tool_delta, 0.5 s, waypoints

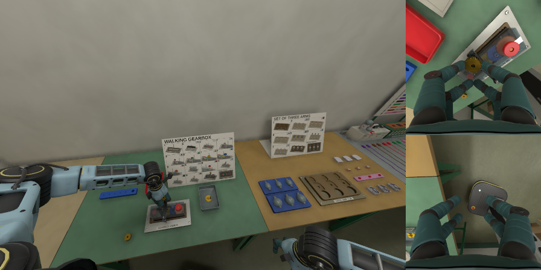R 291 651 70, 0 100 -1, 13 0 -99, 41, tips 19 -29 131, 19 28 131, -19 28 131, -19 -29 131. L -205 673 289, -3 100 -5, 80 0 -60, 23, tips 19 19 131, 19 -20 132, -19 -7 127, -19 8 127. Base. Camera 780, 0 66 76, 100 0 0

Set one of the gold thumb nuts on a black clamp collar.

R500500500500500500501i500500500m500500500r500500500 L501500508500500500485t500490497i500517494m500501500r500499500 B500500500
